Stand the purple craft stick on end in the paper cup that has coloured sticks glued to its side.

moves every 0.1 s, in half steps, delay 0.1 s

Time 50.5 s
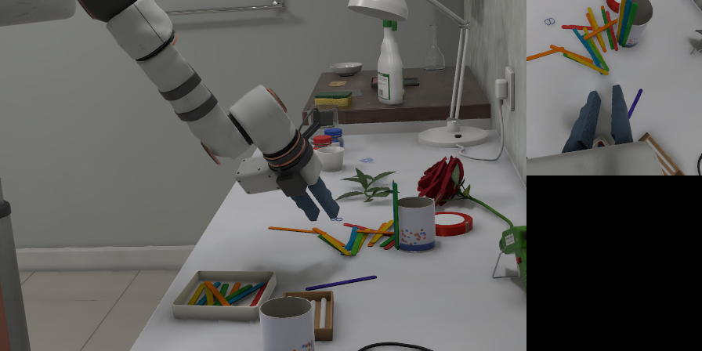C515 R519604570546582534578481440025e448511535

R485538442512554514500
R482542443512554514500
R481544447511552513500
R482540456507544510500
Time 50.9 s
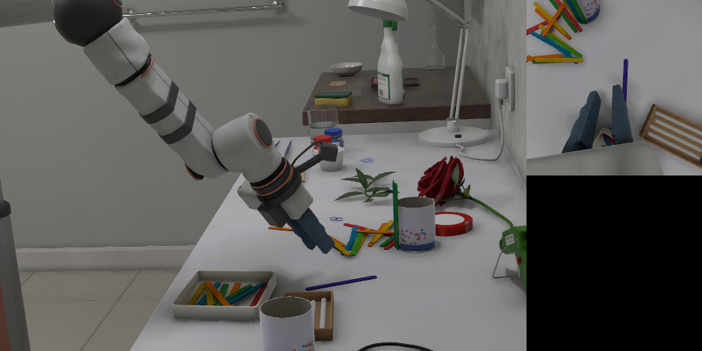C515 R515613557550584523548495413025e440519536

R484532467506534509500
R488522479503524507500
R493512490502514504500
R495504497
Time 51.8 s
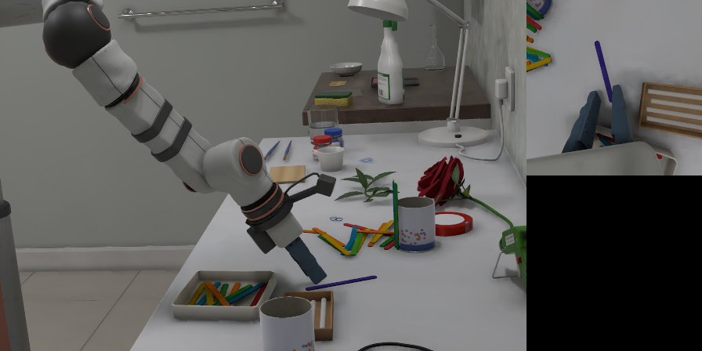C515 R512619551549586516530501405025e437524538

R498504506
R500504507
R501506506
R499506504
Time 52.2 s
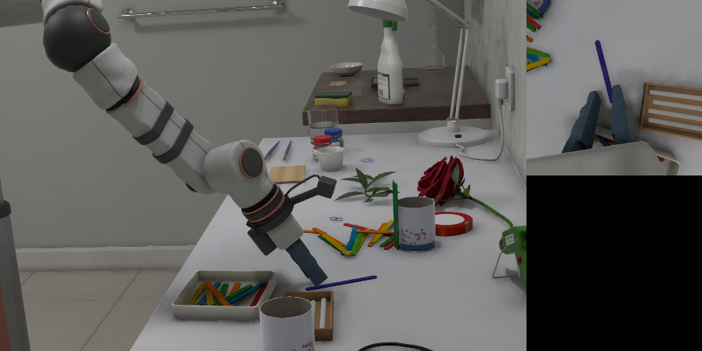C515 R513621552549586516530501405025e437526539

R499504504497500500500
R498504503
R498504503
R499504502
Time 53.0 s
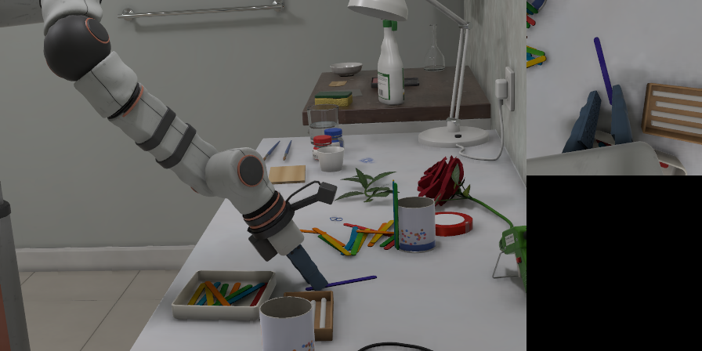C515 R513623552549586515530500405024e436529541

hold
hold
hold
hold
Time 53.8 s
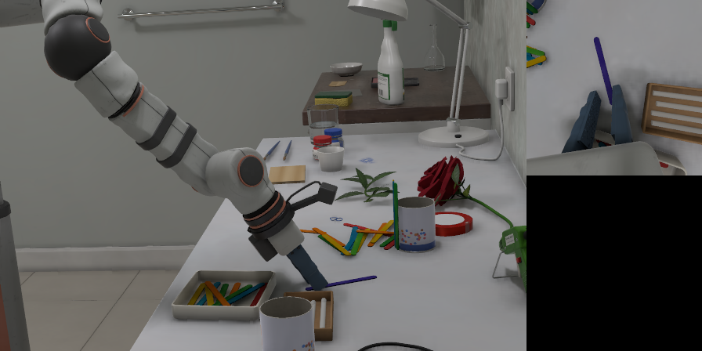C515 R513623552549586516530500405025e436528541

hold
hold
R499500502500500500497
hold
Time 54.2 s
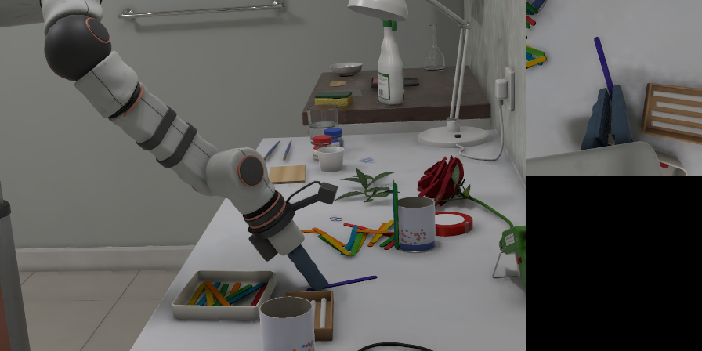C515 R513623552549586516530500405008e436528541

hold
R499498502
R499494502
R500486503
R504476505
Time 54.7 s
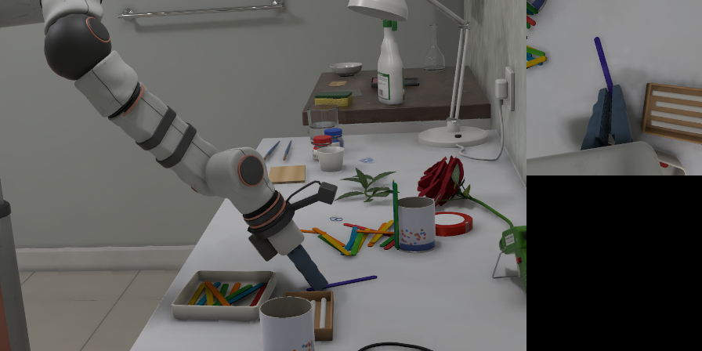C515 R513622552549586516530500405008e437527540

R506466509
R508466513
R508472513
R504482508
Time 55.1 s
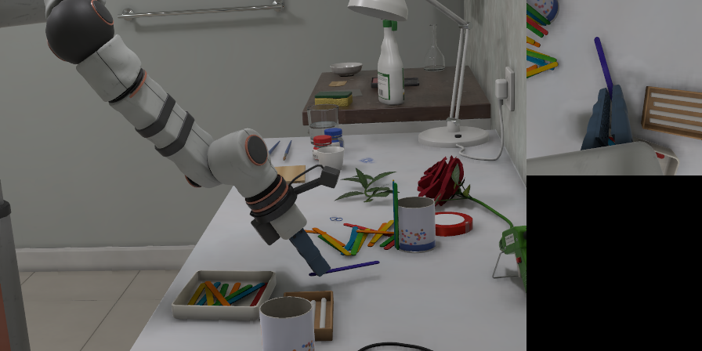C515 R514616554549586515530500405008e440520537

hold
R499498502
hold
R500498503
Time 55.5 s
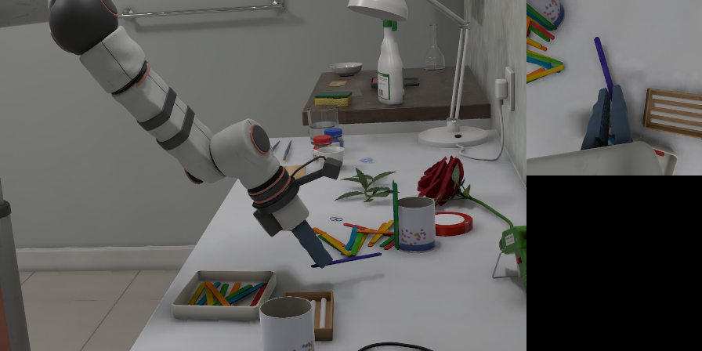C515 R515614554549586516530500405008e440520536

R505494506503508500500
R515486510506518502500
R530474519517536504500
R547462531527554504500
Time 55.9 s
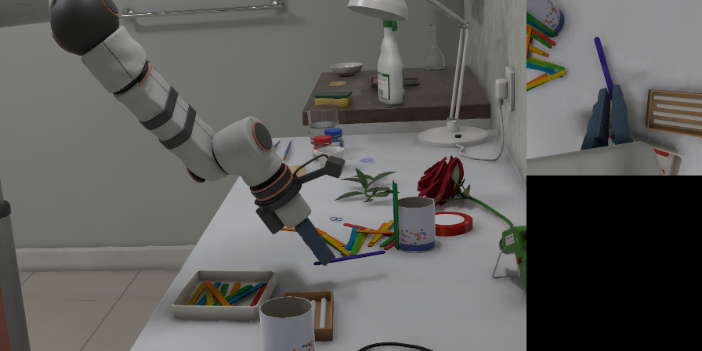C515 R518612556549586514520504402008e443518536

R552456537532564503500
R551456539535566503500
R548456536536564501500
R547454538538564498500
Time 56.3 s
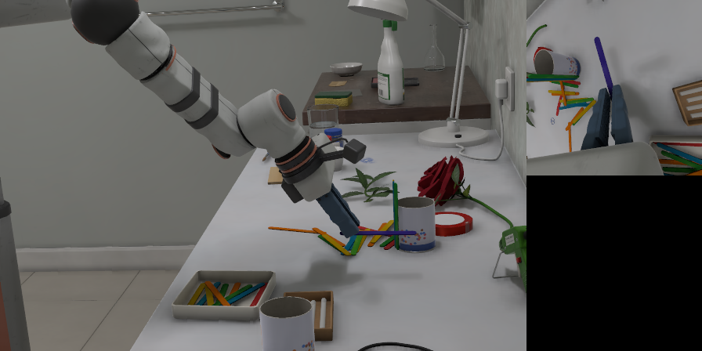C515 R529603563553584511473529408008e449516538

R542454537541564497500
R541454536541562497500
R539454535543560499500
R534456534543560499500
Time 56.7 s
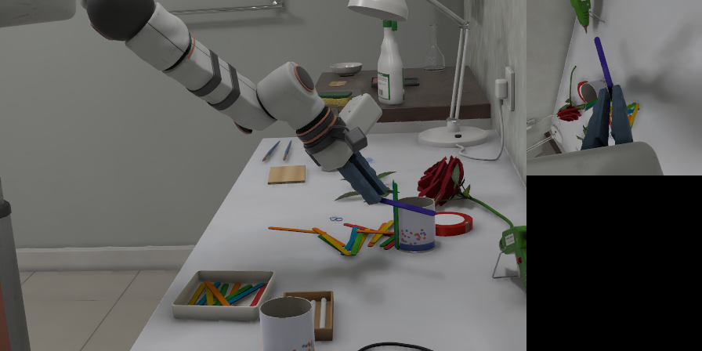C515 R539593571558581510436553444008e454516540

R531456532544560500500
R528458532547558499500
R527460531547556499500
R522462531549556500500
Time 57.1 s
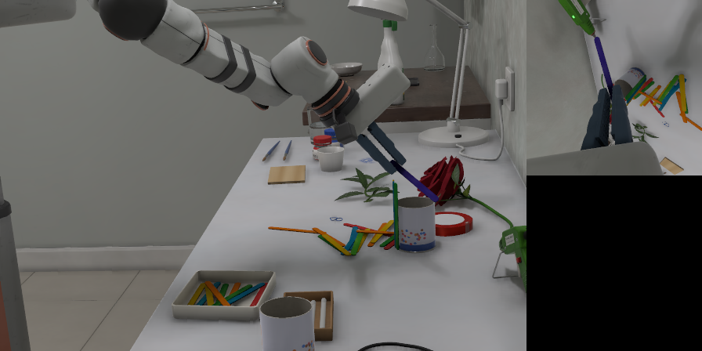C515 R546584578563577510423563498008e456517542

R520462531550554502500
R520466531550552502500
R518468530552552503500
R516470529554552504500
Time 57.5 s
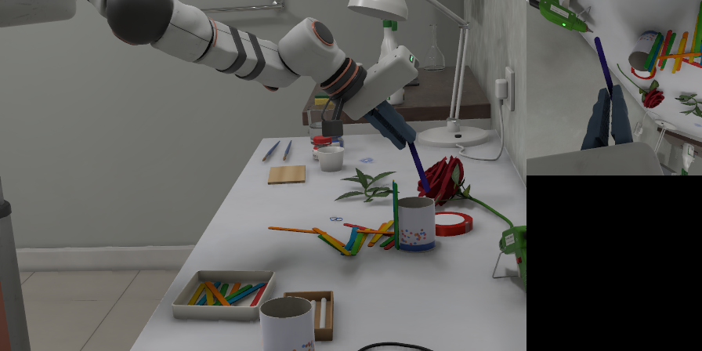C515 R551576584567573513432552552008e458519544

R515474528555550505500
R512478528555548505500
R509482526550544506500
R508486523544536507500
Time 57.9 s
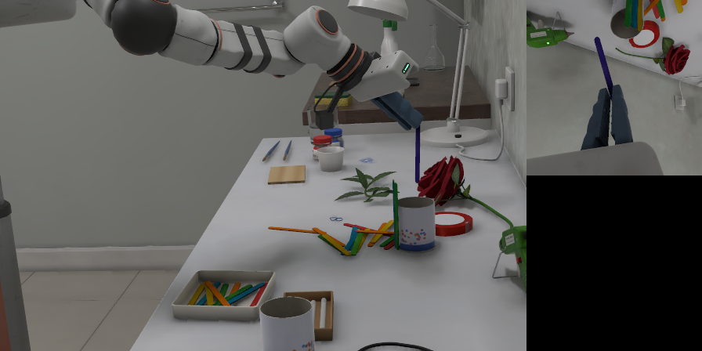C515 R554571590570570517459520589008e458523547

R506492516533526506500
R502496511521518505500
R498496506510508503500
R499498502503502500500
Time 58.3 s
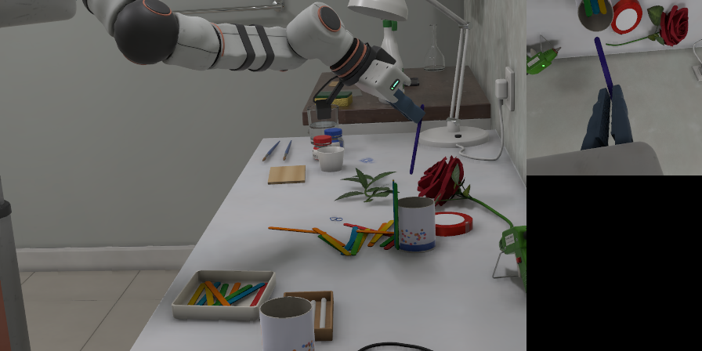C515 R555570593570569520476497597008e458525548

hold
hold
hold
hold
R496498502
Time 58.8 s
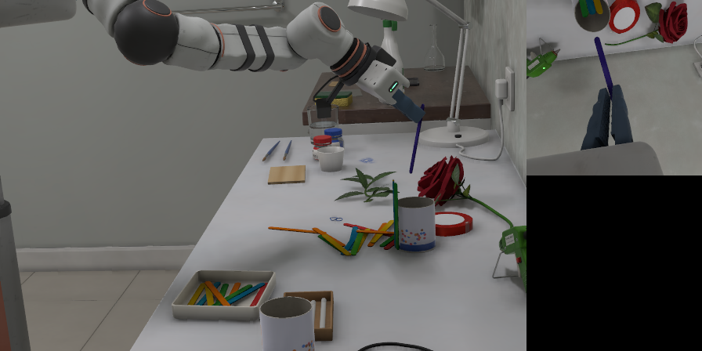C515 R556570593570568520476497597008e458525548

hold
R498498503
hold
hold
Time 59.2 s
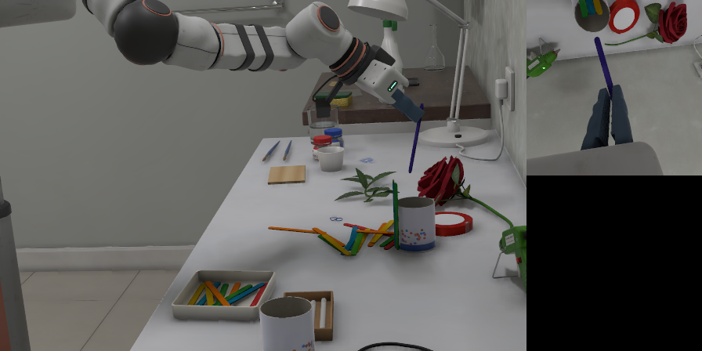C515 R555569593570568520476497597008e458525548

R507504500
R515514503
R517538507
R513560506
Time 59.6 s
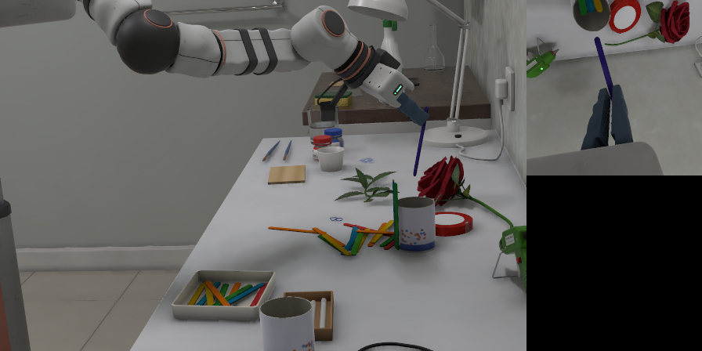C515 R558574593570568520476497597008e458532554

R507570505
R502570501
R502568501
R503566502
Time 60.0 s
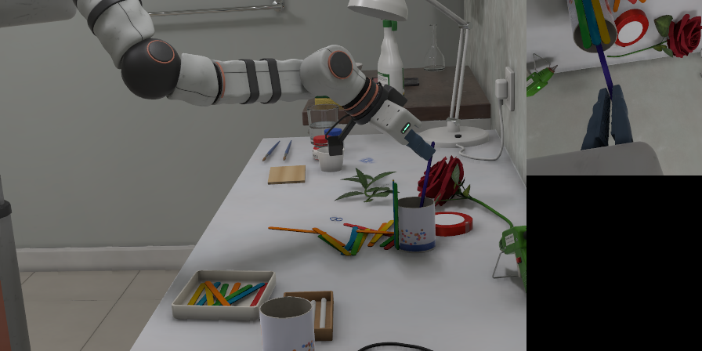C515 R560589594570568520475497597008e456541565

R502558504
R500544503
R500528500
R498516499
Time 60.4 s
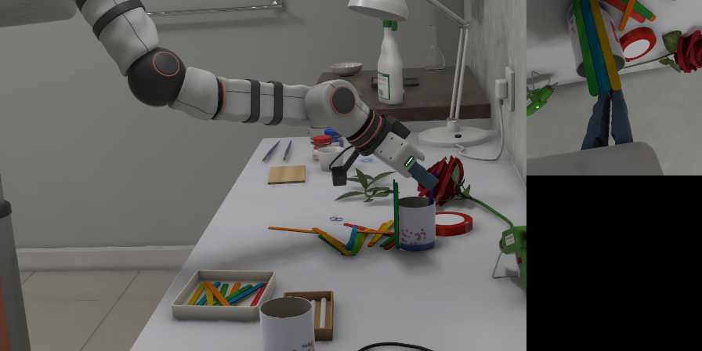C515 R561599595570568520475497597008e457544573

hold
R497502500
hold
hold
R497502500500502500510
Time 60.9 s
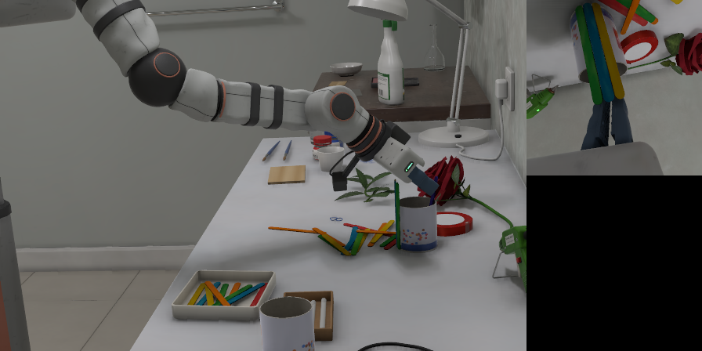C515 R561600594571568520476497597008e457545573

hold
hold
hold
R499498502
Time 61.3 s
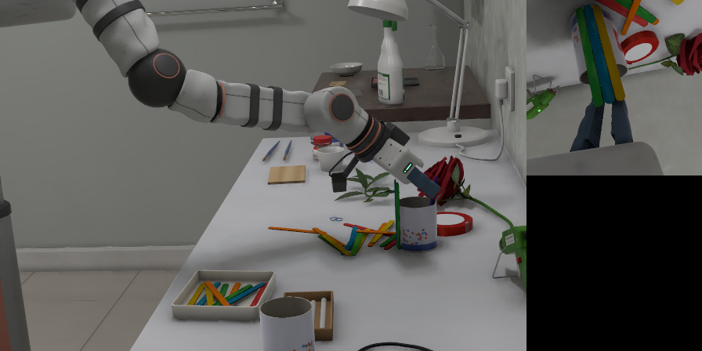C515 R560601594571568519476497597018e457545574

hold
R496496502
R495492504
R486480502
R474462499
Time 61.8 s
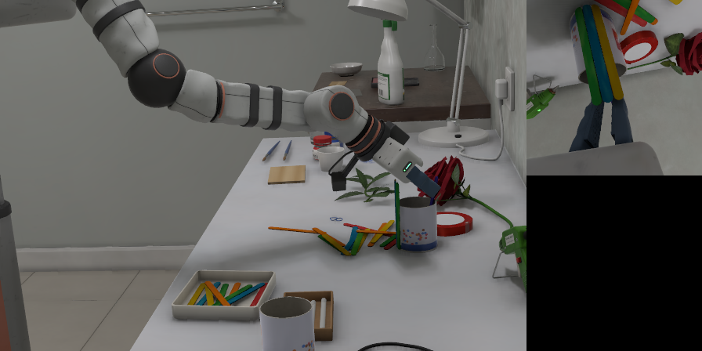C515 R560599595571568519477497597018e455545572

R463442491500498500532
R452426485
R450428487500500500540
R460442491500500500540
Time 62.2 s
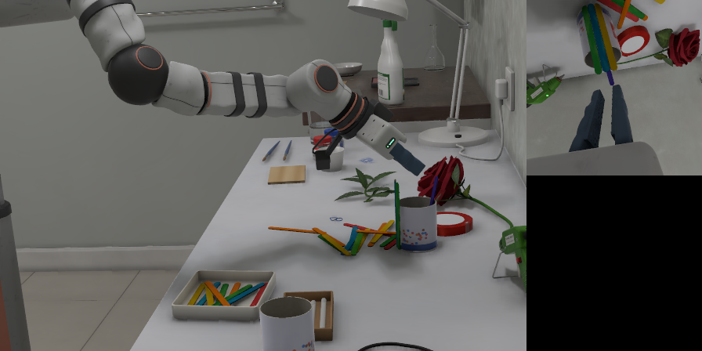C515 R551586592571568519477497597033e450536553

R476462500500498500540
R489484505502498501533
R498496503
hold
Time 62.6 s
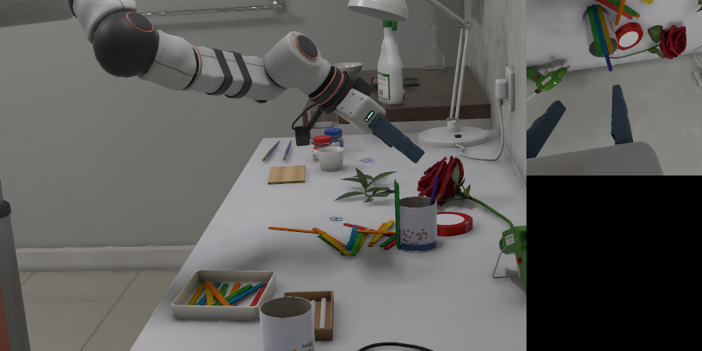C515 R547580592571568519477497597096e451528546

hold
hold
hold
hold
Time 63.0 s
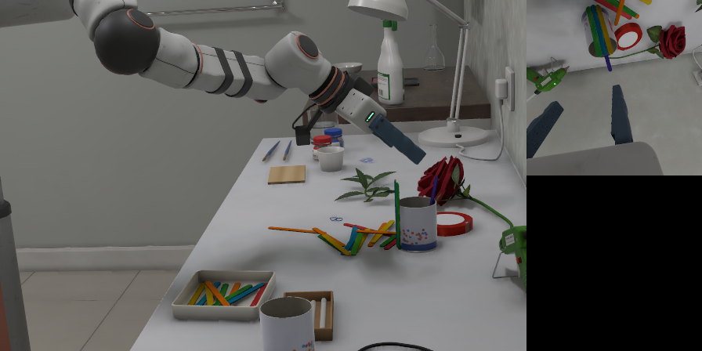C515 R547580592570568520476497597096e452528546

hold
hold
hold
hold
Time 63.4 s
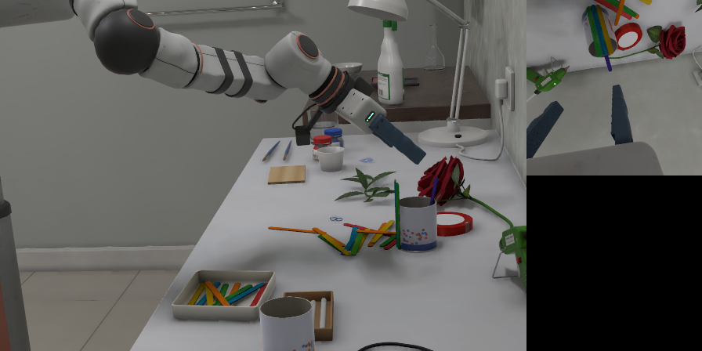C515 R547580591570568520476497597096e452528546

done
